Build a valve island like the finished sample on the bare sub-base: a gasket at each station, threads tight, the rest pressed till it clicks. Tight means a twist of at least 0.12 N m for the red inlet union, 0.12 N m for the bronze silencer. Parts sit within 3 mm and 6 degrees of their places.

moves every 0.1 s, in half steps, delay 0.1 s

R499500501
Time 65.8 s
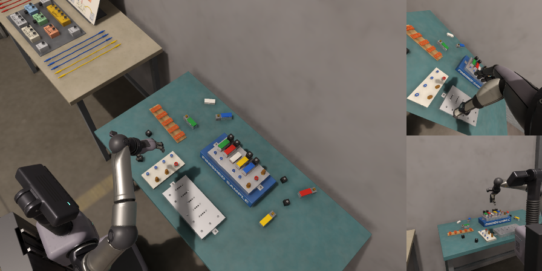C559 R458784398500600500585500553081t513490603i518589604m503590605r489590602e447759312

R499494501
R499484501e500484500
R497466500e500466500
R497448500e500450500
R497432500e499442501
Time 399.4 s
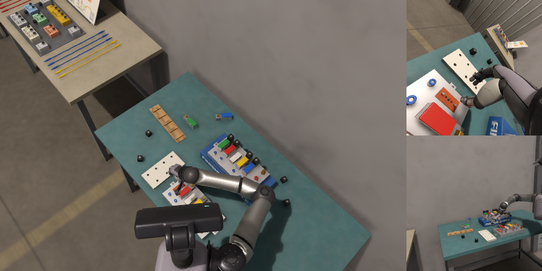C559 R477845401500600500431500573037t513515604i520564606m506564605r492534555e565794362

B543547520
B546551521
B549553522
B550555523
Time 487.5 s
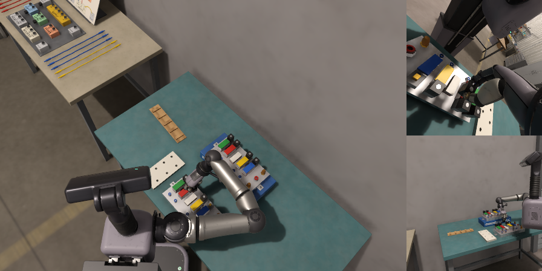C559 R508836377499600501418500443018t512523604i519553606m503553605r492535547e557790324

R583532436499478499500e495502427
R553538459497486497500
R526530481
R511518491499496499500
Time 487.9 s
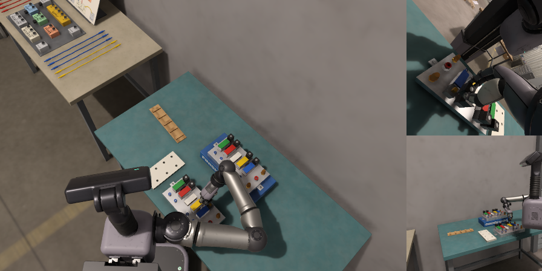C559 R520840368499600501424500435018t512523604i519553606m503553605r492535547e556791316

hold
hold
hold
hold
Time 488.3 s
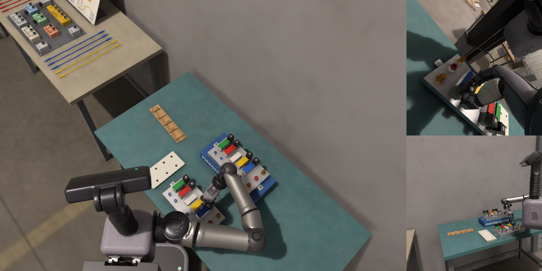C559 R522842367500600500425500433018t512523604i519553606m503553605r492535547e556791315

R496500502496500496500t504533484r499501500
R496502502493502493500
R496506502493502493500
R496508502
R497510500497500497500
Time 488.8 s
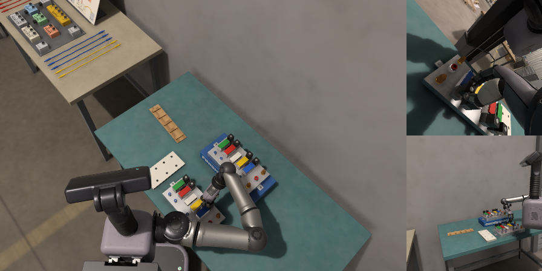C559 R521843367502600498425500434018t512523604i519553606m503553605r491536547e556791316

R497510500
R497510500
R497510500t503533485m502484493
R499512501
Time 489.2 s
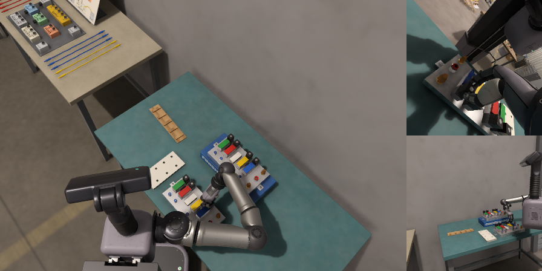C559 R521845367503600497425500434018t512523604i519553606m503553605r491536547e556791317

R499512501
R499512501m499485494
R499516501
R500518500
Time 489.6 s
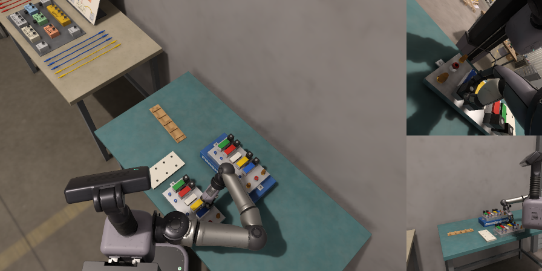C559 R521846367503600497425500434018t511523604i519553606m507554605r491536547e556791317

R500520500
R499520501
R499520501
R499520501t506533485m498484493
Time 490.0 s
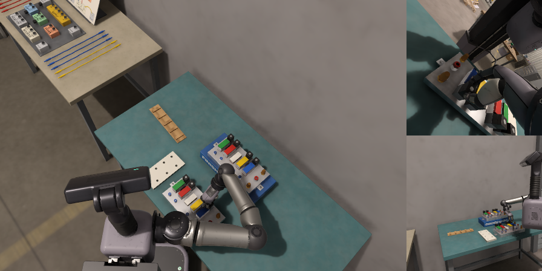C559 R521847367503600497425500434018t511523604i519552605m506553605r491536547e557791318

hold
R500514500
R500506500
R501500501
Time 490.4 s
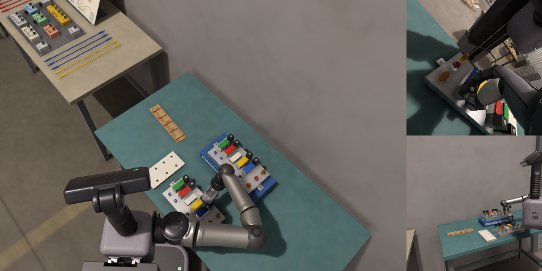C559 R521847367503600497425500434018t511522604i519552605m505553604r491536547e557791318

R500496503
R499496501
R499496501
hold
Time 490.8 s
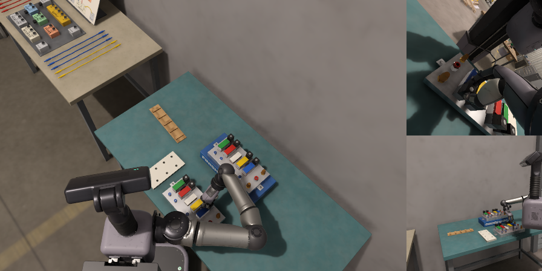C559 R521847367503600497425500434018t511522604i519552605m505553605r491536547e556791318

hold
hold
R499504501
R499510501
R499516501
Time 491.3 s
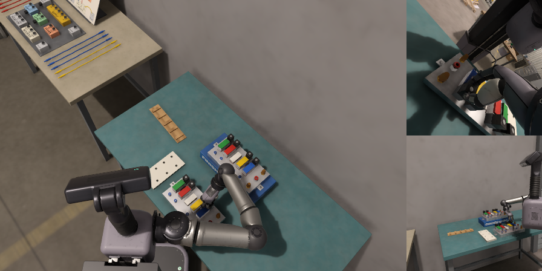C559 R521847367503600497425500434018t512522604i519552605m505553605r491536547e556791318

R499518501
R500522500
R500526500
hold
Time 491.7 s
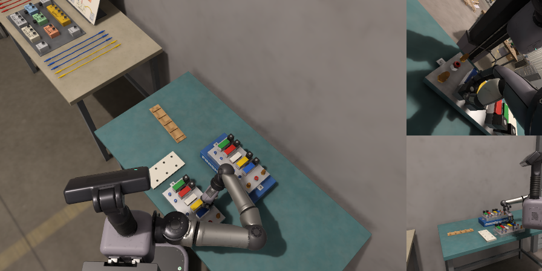C559 R521848367503600497425500434018t512522604i519552605m505552604r491536547e557791318

hold
R501524501
R501522501
R501516501
R501508501
R500502503
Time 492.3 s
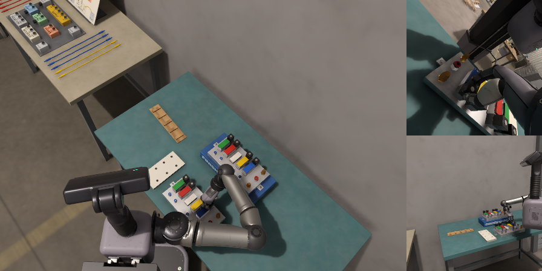C559 R521848367503600497425501434018t512521604i519551605m505552604r491536547e556791318

R500496503
hold
hold
hold
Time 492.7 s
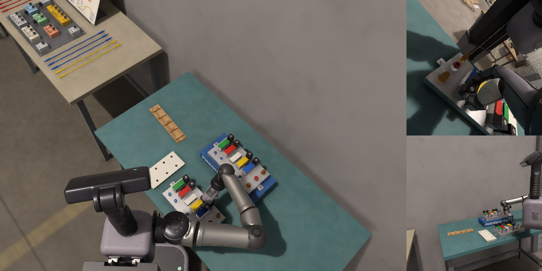C559 R521847367503600497425500434018t512522604i519552605m505552604r491536547e556791318

hold
Rt502519495i499491497m500492497
Rt500499500i500499500m500499500
Rt500498500i500501500m500501500
Rt500498500i500503500m500503500
Rt500497500i500504500m500504500
Rt500494500i500509500m500508500r500499502
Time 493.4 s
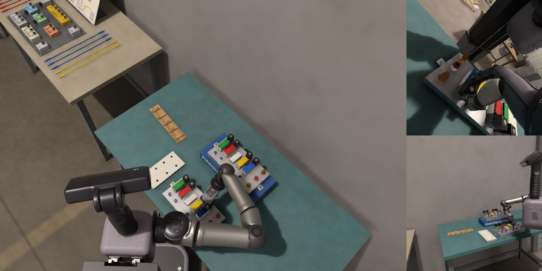C559 R521847367503600497425500434024t511519604i519555606m505555605r491536547e556791318

Rt501488500i500517500m500516500r500499504
Rt501490500i501514500m500513500r500499504
Rr501499505
Ri501502499r501499504
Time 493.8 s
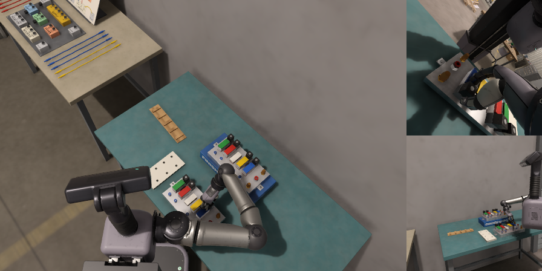C559 R521848367503600497425500434048t512509605i519570606m505569605r491535551e556791318

Rr500499504
hold
R499490499t500501500
R499474499t500501500r500500501
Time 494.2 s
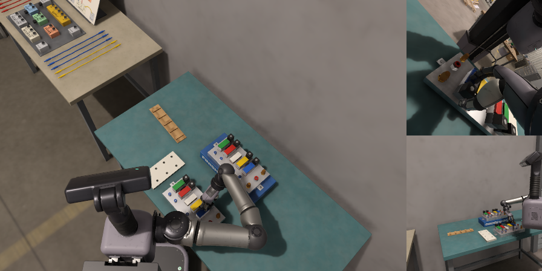C559 R521848367503600497425500434051t512507604i520570605m505571605r491534555e557791318

R494446497
R488414492501500501500
R480386483503500503500
R473366477504500504500
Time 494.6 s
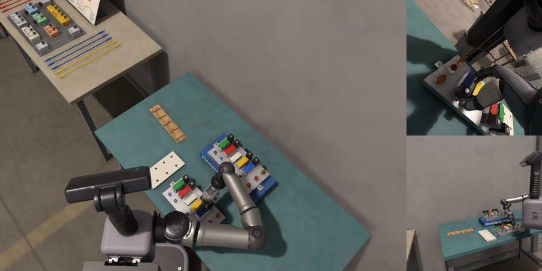C559 R521841367503600497425500434050t512508604i520570605m505571605r491534556e556791316

R470370474504500504500
R473394477
R481428482
R488460489500500503500
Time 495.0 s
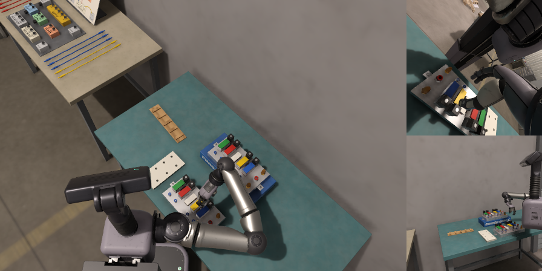C559 R516821363501600500425501434050t512508604i520571605m505571605r491534556e556791314

hold
hold
R497496500500500500500
hold
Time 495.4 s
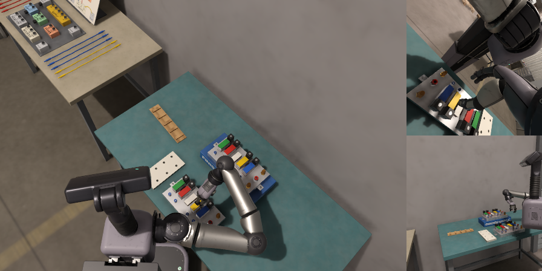C559 R516818362500600500425500434050t512508604i520571605m505571605r491534556e556791314

hold
hold
hold
R497500500
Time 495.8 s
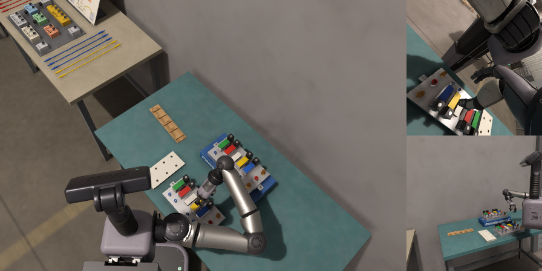C559 R516817362500600500425500434050t512508604i520571605m505571605r491534556e556791314

hold
hold
hold
hold
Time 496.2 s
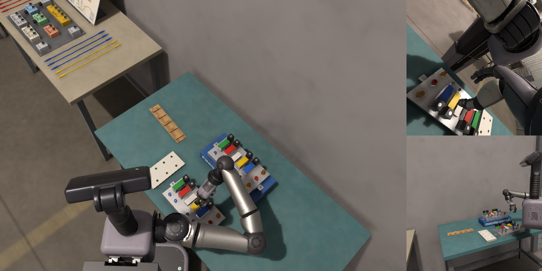C559 R516817362500600500425500434050t512508604i520571605m505571605r491534556e556791314

done
